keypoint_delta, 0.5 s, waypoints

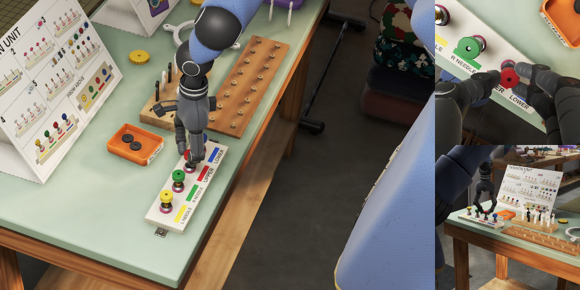R 6 1137 1160, 0 100 0, -24 0 97, 15, tips 0 -20 176, 15 18 178, -15 17 178. Base. Camera 2071, 4 69 72, 100 -6 0

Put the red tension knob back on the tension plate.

R498500500477500519522500481t500510497i500493498m500493498 B500500500
